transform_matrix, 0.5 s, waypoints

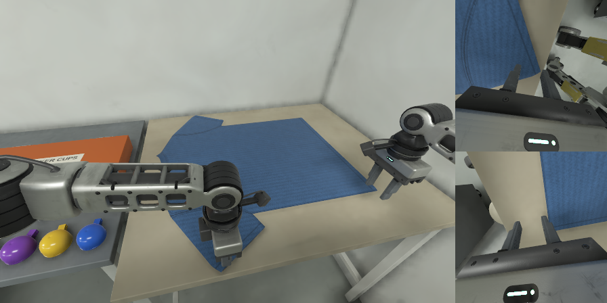R 392 -491 515, 0 0 -100, 100 -1 0, 41. L 333 -54 481, 0 -1 -100, -100 1 0, 41. Base. Head -12 38. Camera 124 -18 922, 77 -16 -61, -21 -98 0
right matrix: 0.009 1.000 -0.004 0.392 1.000 -0.009 -0.005 -0.491 -0.005 -0.004 -1.000 0.515; gripper: 0.041
left matrix: -0.007 -1.000 -0.002 0.333 -1.000 0.007 -0.007 -0.054 0.007 0.002 -1.000 0.481; gripper: 0.041
base: 0.000 0.000 0.000
head: -0.210 0.662

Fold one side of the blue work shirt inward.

right matrix: 0.009 1.000 0.002 0.448 1.000 -0.009 -0.002 -0.541 -0.001 0.002 -1.000 0.491
left matrix: -0.016 -1.000 0.000 0.335 -1.000 0.016 0.001 -0.050 -0.001 0.000 -1.000 0.466
head: -0.209 0.662
